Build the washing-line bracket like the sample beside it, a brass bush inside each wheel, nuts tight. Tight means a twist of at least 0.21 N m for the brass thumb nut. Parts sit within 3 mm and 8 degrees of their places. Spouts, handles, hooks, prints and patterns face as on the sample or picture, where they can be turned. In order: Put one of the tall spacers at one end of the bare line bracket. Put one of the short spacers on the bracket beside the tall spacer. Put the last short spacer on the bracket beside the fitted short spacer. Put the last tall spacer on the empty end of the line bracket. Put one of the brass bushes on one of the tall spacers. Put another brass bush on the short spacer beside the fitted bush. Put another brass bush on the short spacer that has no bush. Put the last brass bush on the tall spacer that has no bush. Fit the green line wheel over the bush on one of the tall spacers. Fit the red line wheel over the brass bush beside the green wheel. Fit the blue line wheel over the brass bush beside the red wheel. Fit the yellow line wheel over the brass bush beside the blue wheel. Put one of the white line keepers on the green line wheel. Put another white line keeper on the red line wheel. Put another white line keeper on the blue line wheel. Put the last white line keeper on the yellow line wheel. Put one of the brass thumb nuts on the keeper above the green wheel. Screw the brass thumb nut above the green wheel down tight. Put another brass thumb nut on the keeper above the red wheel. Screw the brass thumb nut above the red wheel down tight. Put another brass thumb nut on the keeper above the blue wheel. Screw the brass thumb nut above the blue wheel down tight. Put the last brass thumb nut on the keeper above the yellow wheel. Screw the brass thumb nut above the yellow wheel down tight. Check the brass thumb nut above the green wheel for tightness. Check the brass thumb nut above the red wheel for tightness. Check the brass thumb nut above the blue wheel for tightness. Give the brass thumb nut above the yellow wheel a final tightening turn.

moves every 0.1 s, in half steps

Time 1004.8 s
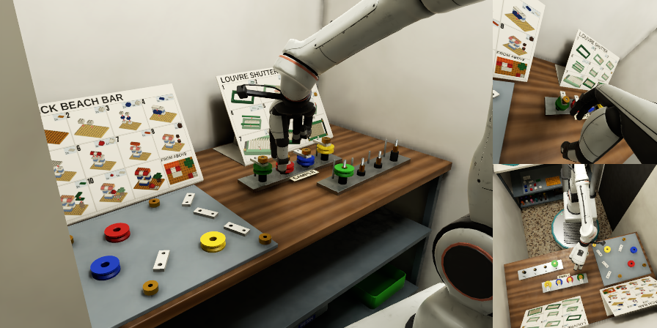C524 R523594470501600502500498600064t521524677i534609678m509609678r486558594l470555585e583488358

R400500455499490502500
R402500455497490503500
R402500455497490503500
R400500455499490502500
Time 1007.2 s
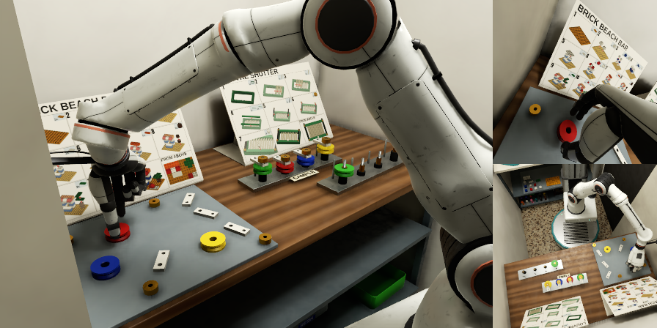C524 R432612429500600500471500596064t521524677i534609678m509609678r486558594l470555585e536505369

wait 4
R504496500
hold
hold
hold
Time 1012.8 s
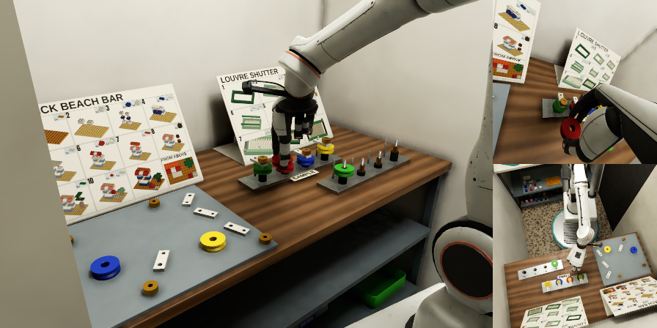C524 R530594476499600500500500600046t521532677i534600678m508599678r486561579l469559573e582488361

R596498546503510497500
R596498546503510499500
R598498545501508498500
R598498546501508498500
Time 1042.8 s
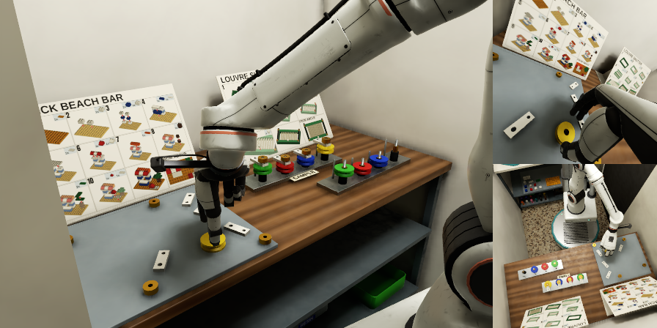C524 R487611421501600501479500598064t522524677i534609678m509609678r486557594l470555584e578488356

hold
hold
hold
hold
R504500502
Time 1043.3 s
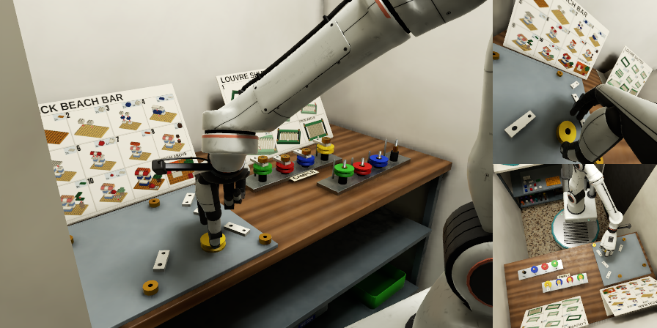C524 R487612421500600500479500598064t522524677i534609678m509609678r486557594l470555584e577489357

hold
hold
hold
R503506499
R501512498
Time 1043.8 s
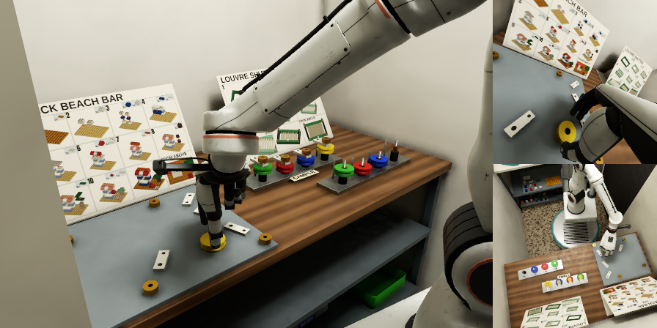C524 R487613421500600500479500598064t522524677i534609678m509609678r486557594l470555584e577489357

R502518496
R502520496
R501516498
R500510500
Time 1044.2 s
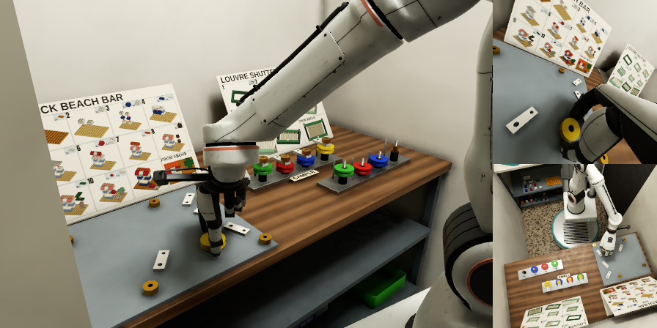C524 R487617421500600500479500598064t522524677i534609678m509609678r486557594l470555584e574489358

R502504501500500500500
hold
Rt500504500i500497500m500497500
Rt500506500i500494500m500495500
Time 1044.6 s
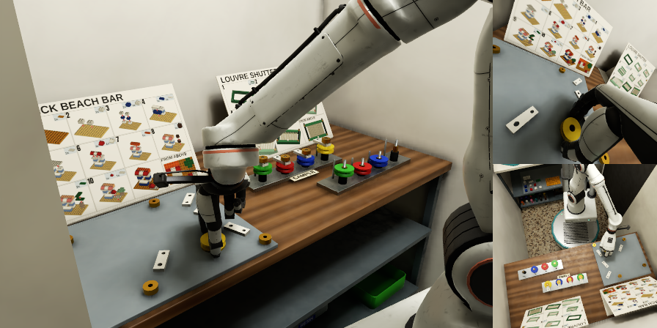C524 R487617421500600500479500598060t522526677i534607678m509607678r486557594l470555584e574489358

Rm500495500
Rt500505500i500494500m500495500
Rt500505500i500494500m500495500
Rt499505500i500494500m500495500
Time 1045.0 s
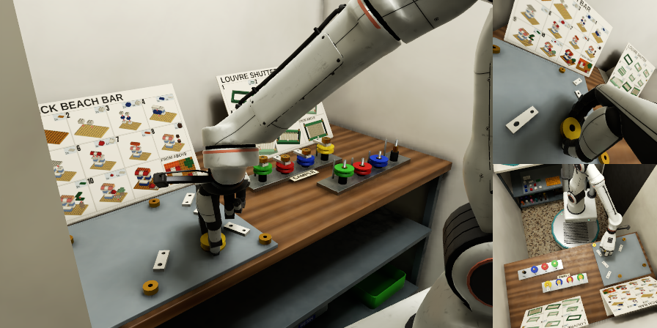C524 R487617421500600500479500598048t522531677i534600679m508600678r486557594l470555584e574489358

Rt500500499i500499500m500495500
Rt500502499i500498499m501500500
Rt501508498i499496499m500499499r500500499l500501499
Rt501514498i499494499m500497499r500500496l501501497
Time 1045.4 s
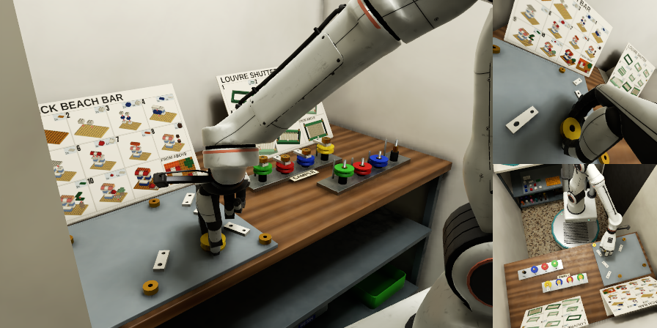C524 R487617421500600500479500598047t521531676i534600678m509599678r486557594l470556584e574489358

Rt501516497i499492498m500494498l501501496
Rt501514498r500500496l501501496
Rr500500496l501501496
Ri499492499r500500496
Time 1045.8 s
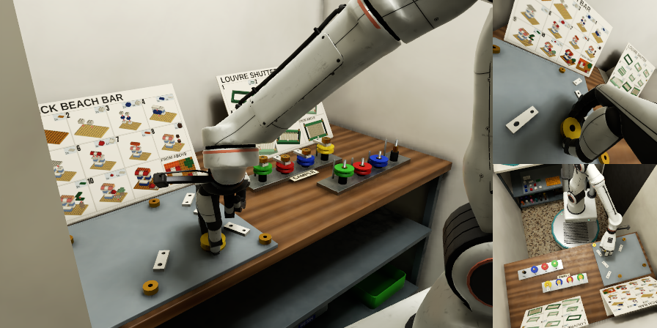C524 R487617421500600500479500598045t521532677i534599678m509599678r486557588l470557578e574489358

Rr500501496l500501497
R502496501r500501496l500501497
R502486501
R504472502r500501496l500501497
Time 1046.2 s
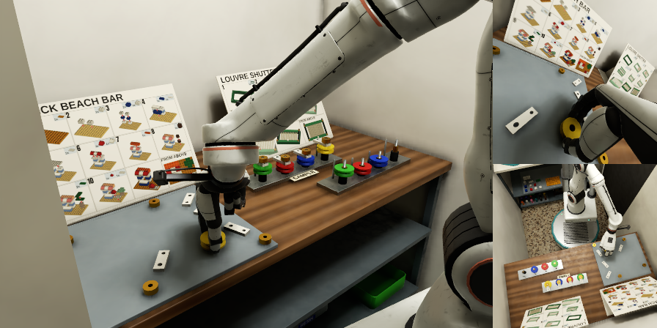C524 R487616421500600500479500598045t521532677i534599678m509599678r486558584l470558575e575489358

R508448506
R519430512
R538428527500504500500r499502498l500501499
R557434544500506500500
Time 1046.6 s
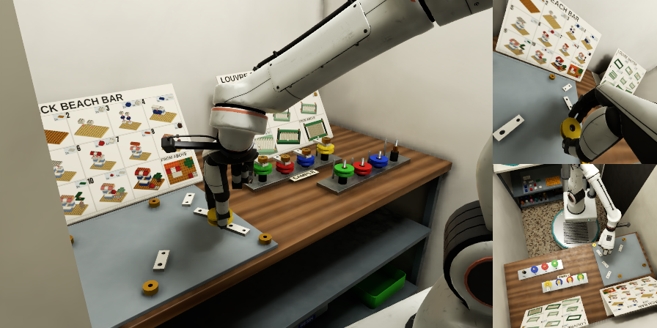C524 R492602425500600500481499598045t521532677i534599678m509599678r486560580l469560573e584488354

R571448559500506500500
R577464564501508498500
R583478566501508498500
R584486567501508498500
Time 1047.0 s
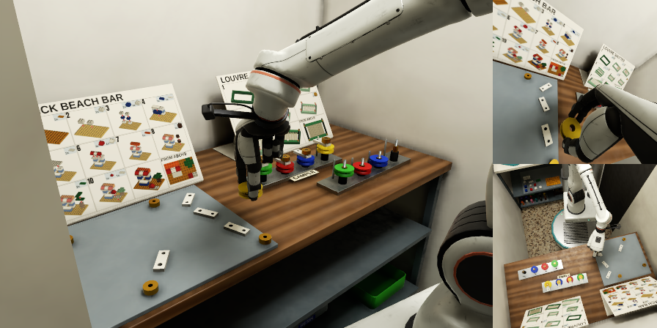C524 R509595439499600500486500599045t521532677i534599678m509599678r486560580l469560573e592488348

R583494566501508498500
R584498569503508499500
R584500569503508499500
R583500566503506497500
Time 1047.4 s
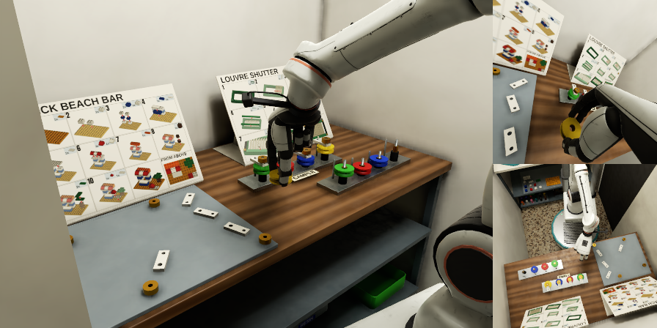C524 R527594454499600499491501600045t521532677i534599678m509599678r486560580l469560573e592488345

R584500567503508497500
R584498567503508499500
R583498566503508499500
R583500566503508497500
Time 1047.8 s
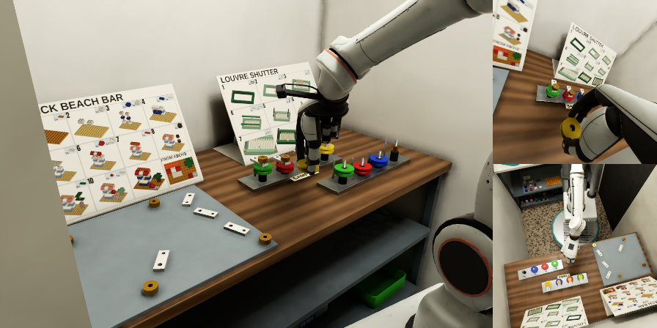C524 R545594468499600500496500600045t521532677i534599678m509599678r486560580l469560573e589488347

R584500569503508497500
R582500568503508499500
R584500569501508498500
R583500566502508496500
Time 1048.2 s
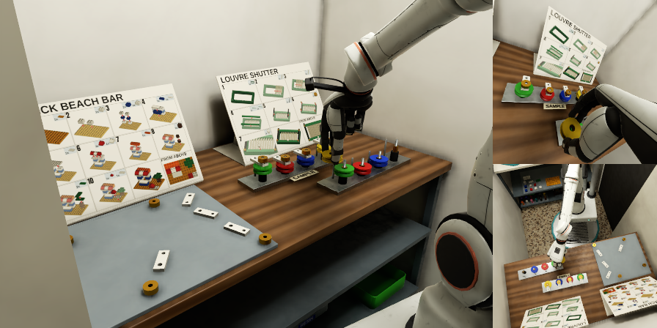C524 R563594483499600500501500600045t521532677i534599678m509599678r486560580l469560573e586488356

R584500567503508497500t502514497r500501499
R584500567503508499500
R583500566503506499500
R583498566503506497500
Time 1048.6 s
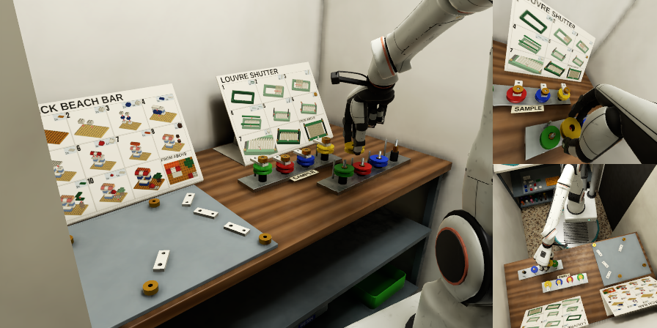C524 R581594498499600500506500600045t522533677i534599678m509599678r486561580l469560572e586489367

R583500566503508497500
R581500565503508499500
R583500566501508498500
R583500566501508498500
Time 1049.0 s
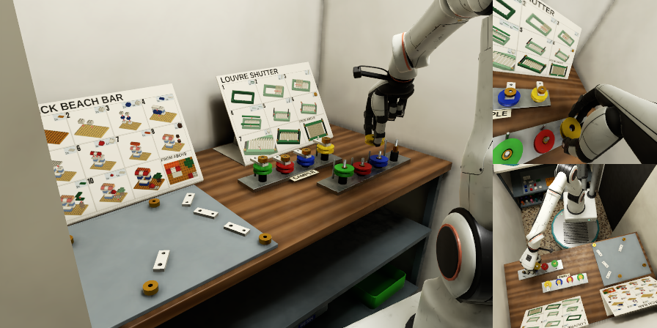C524 R599594513500600500512500599045t522533677i534599678m509599678r486561580l469560572e589493381

R581500565503508499500
R579500565503508497500
R572502560
R564506554
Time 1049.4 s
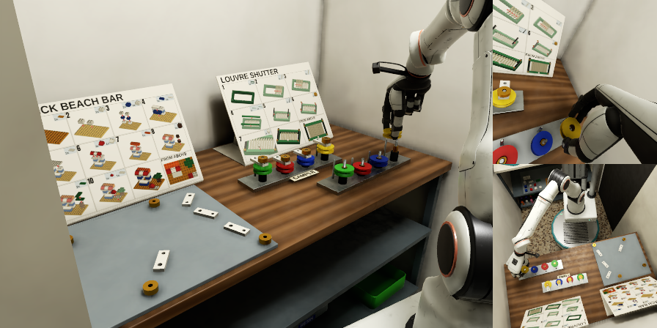C524 R616595527500600500516500599045t522533677i534599678m509599678r486561580l469560572e595499394

R545510537
R525514522
R509510508
hold
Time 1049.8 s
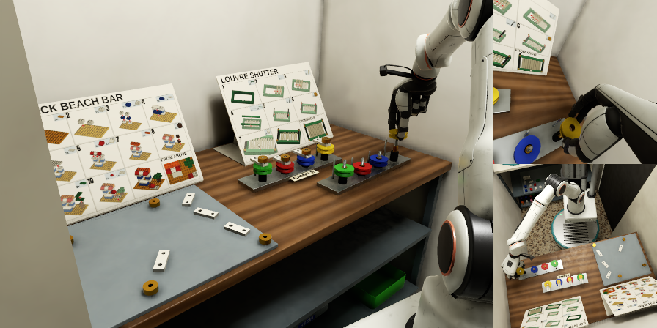C524 R621597531500600501516499599045t522533677i534599679m509599678r486561580l469560572e598503400

hold
hold
hold
hold
R495496496
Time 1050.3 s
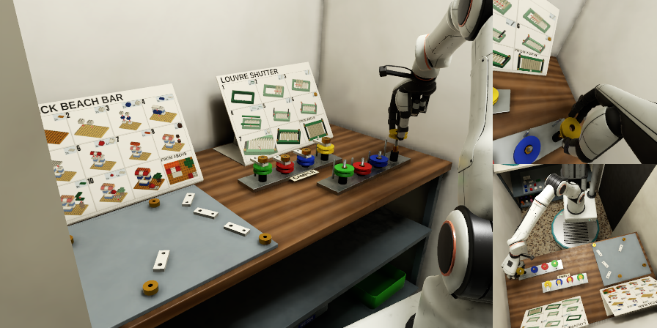C524 R621597531501600501516499599045t522533677i534599679m509599678r486561580l469560572e598503400

hold
hold
hold
R500506496499500502500
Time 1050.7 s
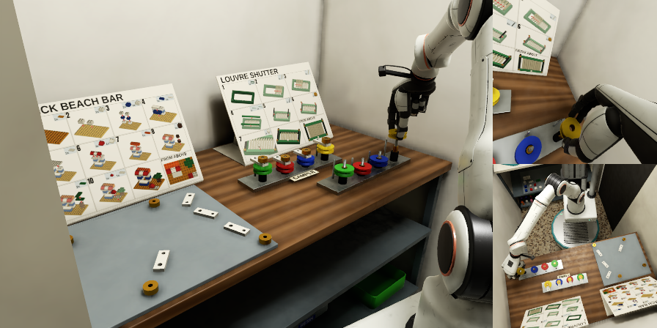C524 R620597531501600501516499599045t522533677i534599679m509599678r486561580l469560572e598502400

R501514494
R500522496
R499522497
R499520497
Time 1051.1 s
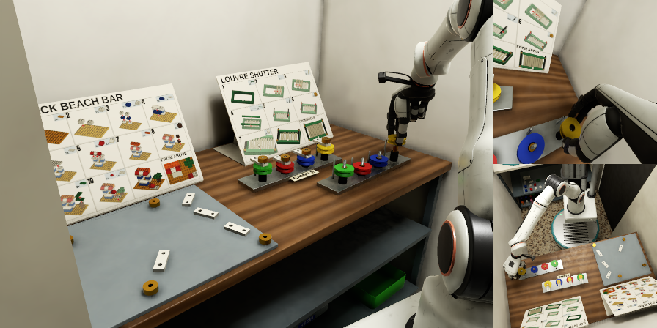C524 R620602531500600501516499599045t522533677i534599679m509599678r486561580l469560572e598503401

R499514497
hold
hold
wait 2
R501498498
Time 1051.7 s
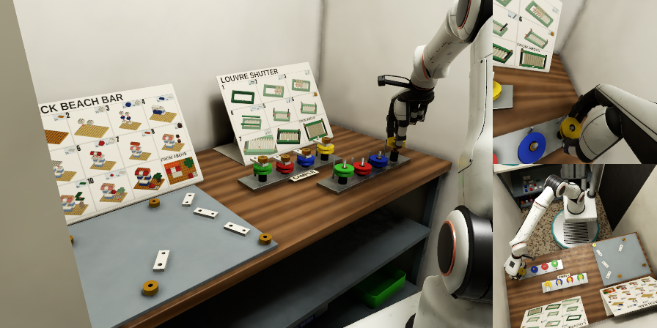C524 R620604530500600501516499599045t522533677i534599679m509599678r486561580l469560572e598504402

R501500498
R501502498
hold
R500500496
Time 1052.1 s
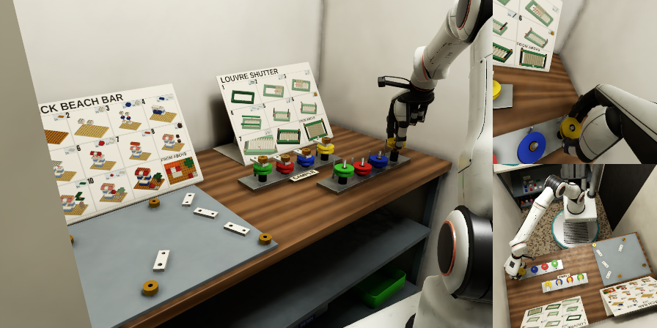C524 R621604531500600501516499599045t522533677i534599679m509599678r486561580l469560572e598504402

hold
R502498496
R503498499
hold
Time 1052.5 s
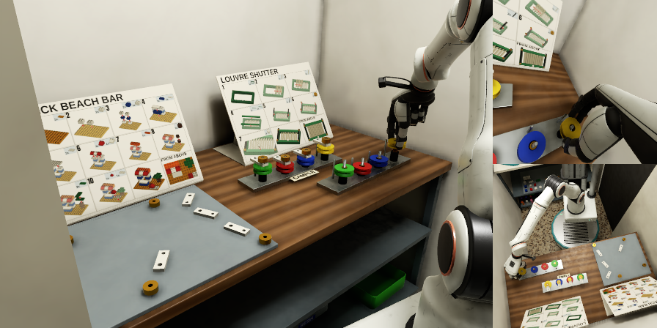C524 R621605530500600501516499599045t522533677i534599678m509599678r486561580l469560572e599504402

R498500499
R496500498
Rt501513498i499491498
R497500497
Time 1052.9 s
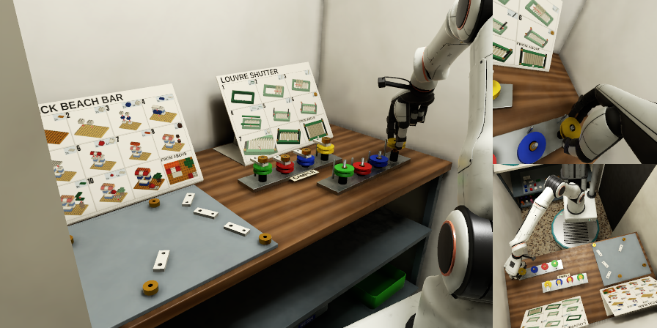C524 R621605531500600501516499599045t522533677i534599678m509599678r486561580l469560572e598504402

R499504497
R501506498
R501506498
R501506498
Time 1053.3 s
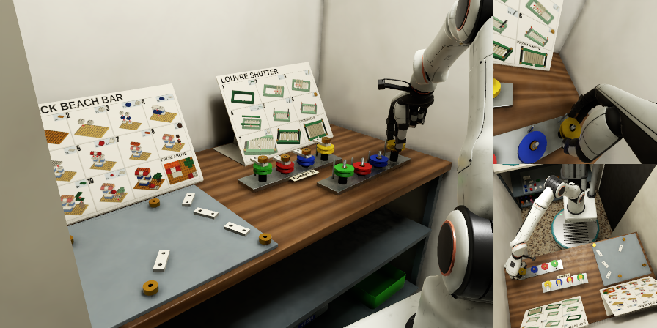C524 R621606531500600501516499599045t522532677i535599678m509599678r486561580l469560572e599504402

R501508498
R501508498
R499508497
R499506497
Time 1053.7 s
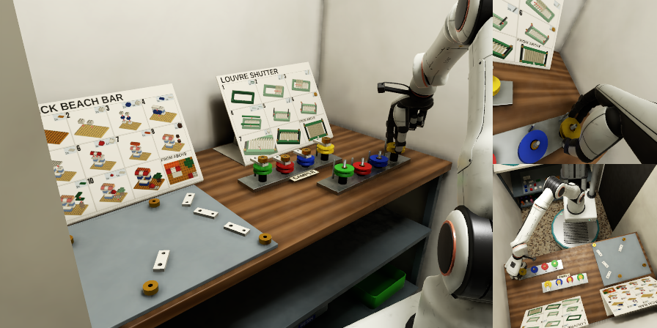C524 R621609531500600501516499599045t522532677i535599678m509599678r486561580l469560572e599505403

R499504497
hold
hold
hold
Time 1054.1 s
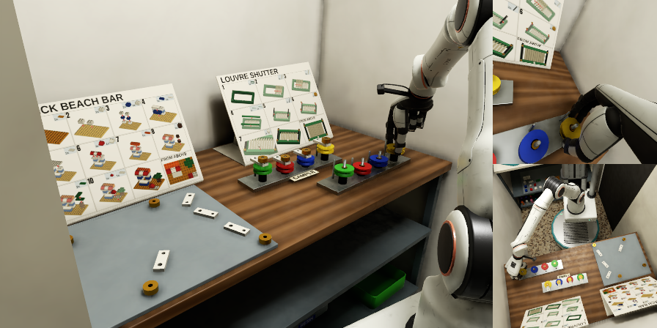C524 R621609531500600501516499599045t522532677i535599678m509599678r486561580l469560572e599505403

Rt501507499i499496499m500497499
Rt499500500i500499500m500499500
Rt500499500i500501500m500501500
Rt500499500i500502500m500502500
Rt500499500i500503500m500503500
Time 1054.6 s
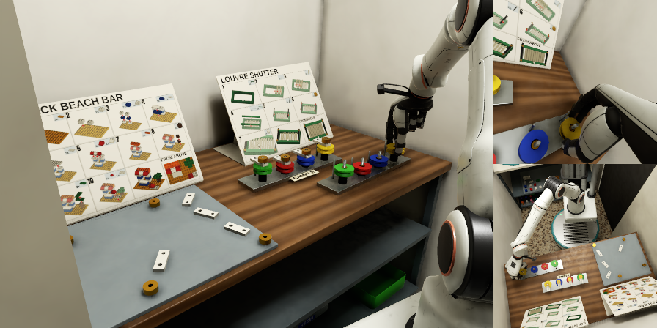C524 R621609531500600501516499599049t522530677i535601678m509600678r486561580l469560572e599505403

Rt500498500i500503500m500503500
Rt500493500i500507500m500507500r500500504l501497503
Rt500495500i499506500r500499506l500498504
Rr500495507l501497508
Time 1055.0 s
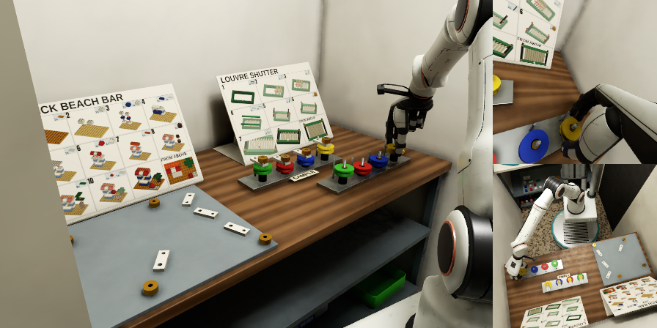C524 R621609531500600501516499599061t521525677i535607678m509607678r486560583l469558575e599505403

Rr500497508l500499505
Rr500501505
Rr500501505l501500502
Rl501500502
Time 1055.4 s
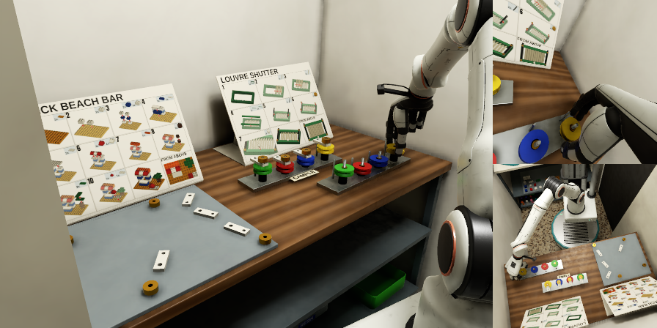C524 R621609531500600501516499599063t521524677i534608678m509608678r486558591l469556581e599505403

Rt500501500l501500502
Rr500499501l500500502
hold
Rr500500501l500499502
R499492497l501499501
R499480497
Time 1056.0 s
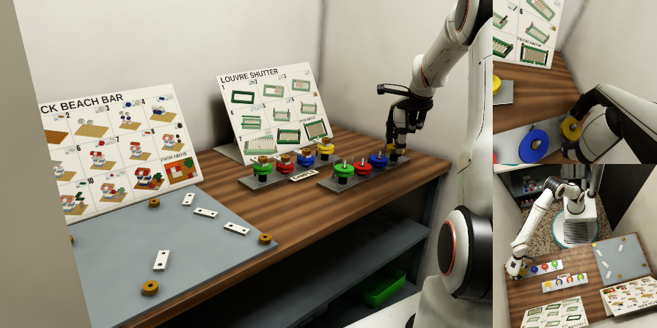C524 R621609531500600501516499599062t521525677i534608678m509608678r486557594l469555584e599505403

R499460497
R502444496
R501442498
R499454497
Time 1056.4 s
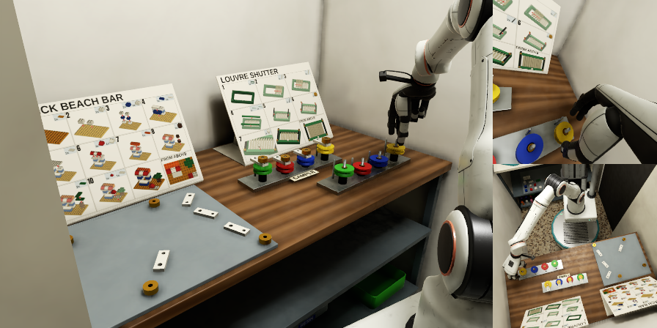C524 R621599531500600501516499599062t521525677i534608678m509608678r486557594l470555584e598503400

R499472497
hold
hold
hold
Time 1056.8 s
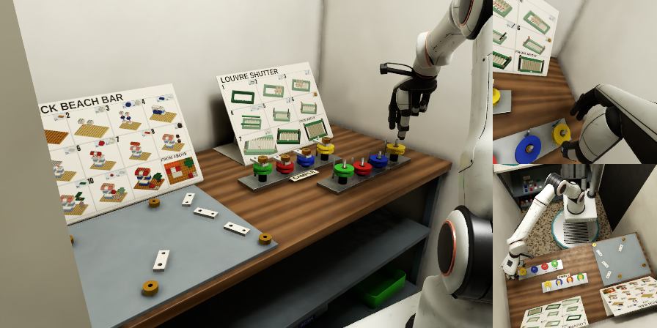C524 R621596531500600501516499599062t521525677i534608678m509608678r486557594l470555584e598502400

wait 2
Rt500496500i499506501m499494497
Rt500483502i496519502m498472482
Rt500470501i493527501m498461459
Rt500467498i492530497m501464441
